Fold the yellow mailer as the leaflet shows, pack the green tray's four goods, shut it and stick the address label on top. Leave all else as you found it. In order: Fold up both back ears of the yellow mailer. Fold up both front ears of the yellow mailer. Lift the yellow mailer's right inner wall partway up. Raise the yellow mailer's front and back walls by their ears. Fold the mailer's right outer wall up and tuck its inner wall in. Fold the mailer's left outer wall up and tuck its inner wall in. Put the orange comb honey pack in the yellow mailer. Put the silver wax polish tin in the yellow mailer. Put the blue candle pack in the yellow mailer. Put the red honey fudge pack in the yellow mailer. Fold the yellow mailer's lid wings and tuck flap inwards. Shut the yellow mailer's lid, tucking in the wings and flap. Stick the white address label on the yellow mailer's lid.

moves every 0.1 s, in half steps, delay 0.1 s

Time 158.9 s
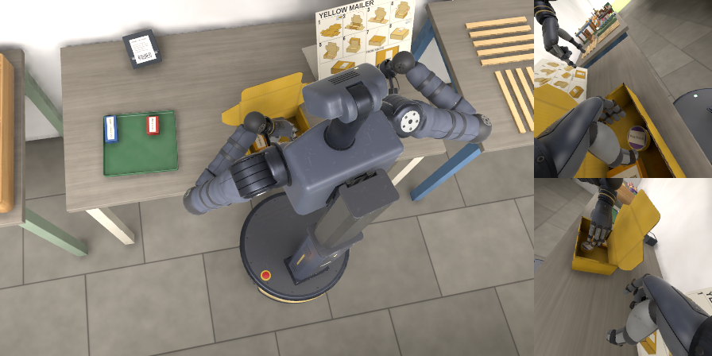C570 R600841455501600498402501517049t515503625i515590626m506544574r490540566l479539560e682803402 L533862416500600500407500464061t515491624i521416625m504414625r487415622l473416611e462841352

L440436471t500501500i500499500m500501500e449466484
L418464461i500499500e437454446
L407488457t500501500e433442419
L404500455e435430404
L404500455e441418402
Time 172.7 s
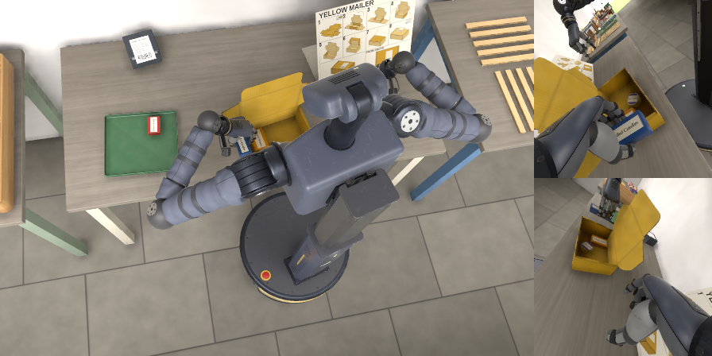C570 R600841455501600498402501517049t515503625i515590626m506544574r490540566l479539560e682803402 L500852411499600500407499464039t514482624i521428626m504427625r488427622l473410609e441821337

L595500553e563560596
L595498553e568552594
L597498552e570538589
L594502551e569528582
L585514544e565522564
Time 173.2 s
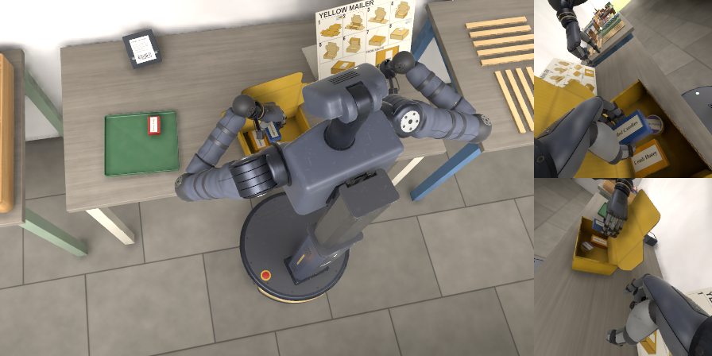C570 R600841455501600498402501517049t515503625i515590626m506544574r490540566l479539560e682803402 L526852426499600500407499464039t514482624i520428625m504427626r488427622l473410609e458836364

L571524538
L540518523
L511506506
hold
hold
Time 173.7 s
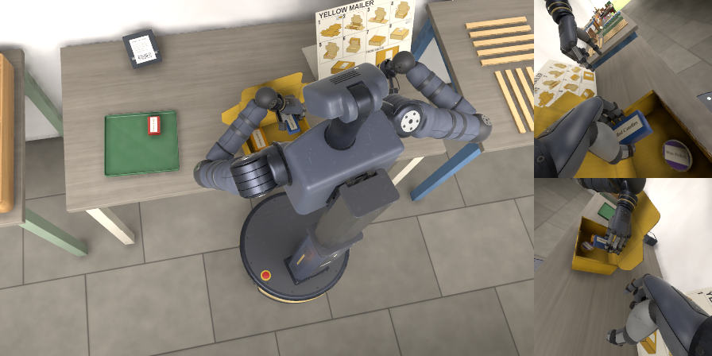C570 R600841455501600498402501517049t515503625i515590626m506544574r490540566l479539560e682803402 L541856434499600500407499464039t514482624i520428625m504427626r488427622l473410609e469840375

hold
hold
L501532502
L502566504
L501576502t501488498r500503499
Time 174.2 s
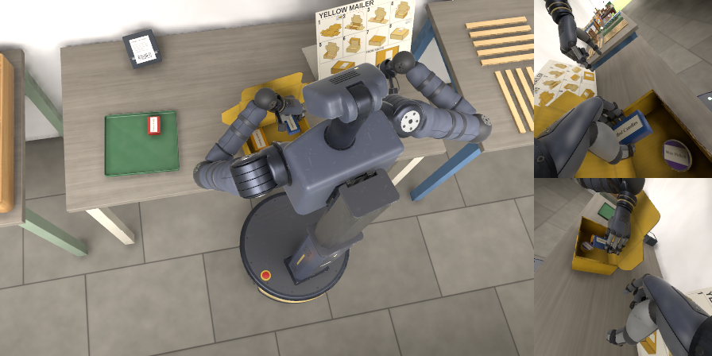C570 R600841455501600498402501517049t515503625i515590626m506544574r490540566l479539560e682803402 L541859434500600500407500464039t514482624i520428625m504427626r488427622l473410609e469840373

L500570500
L499560498
L500548500
L500536500
L500526500t500491498i500505499r500501500
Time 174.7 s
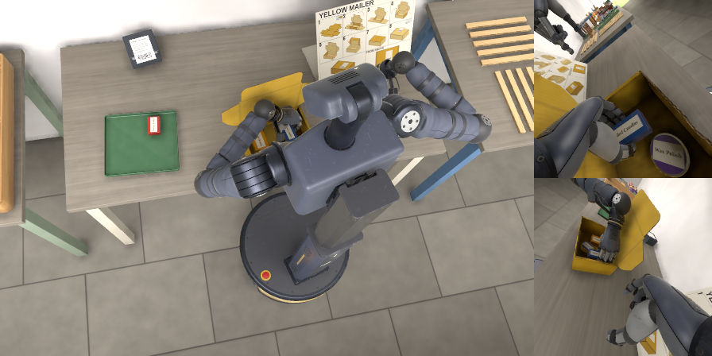C570 R600841455501600498402501517049t515503625i515590626m506544574r490540566l479539560e682803402 L541877434500600500407500464039t515482624i520428625m504427626r487428621l473410609e470843367

L498514501t500497500i500502500m500501500
L500504500t500501500i500499500m500499500r500499500l500499500
Lt500502500i500498500m500498500r500498500l500498499
Lt500503500i500496500m500496500r500496500l500496499
Lt500504500i500496500m500495500r500495500l500495498
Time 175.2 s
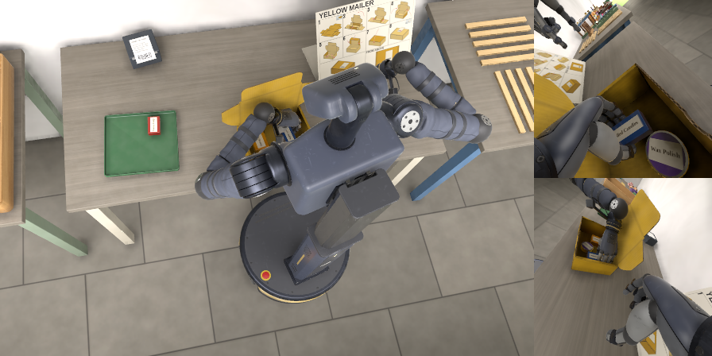C570 R600841455501600498402501517049t515503625i515590626m506544574r490540566l479539560e682803402 L541880434500600500407500464043t515484624i521426625m504426626r487427622l473410609e471843366

Lt500506500i500492500m500491500r500491500l499494497
Lt500503500m500492499l500498499
Lm500493499l500501501
Ll500502501
Lm500497500l500505502
